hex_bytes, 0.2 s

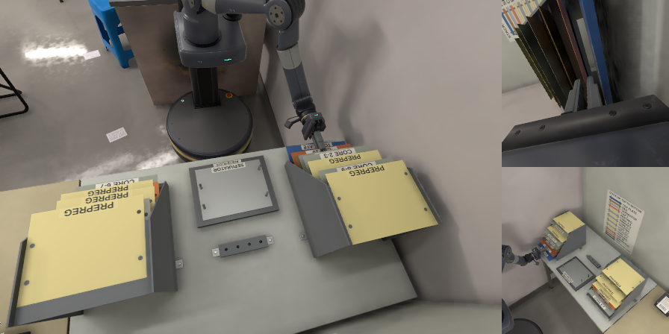R 315 735 458, 22 0 -98, 0 100 0, 9. Base. Camera 798, 7 89 45, 100 -8 0

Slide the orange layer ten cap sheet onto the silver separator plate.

7FB805844800800800E9B800800800
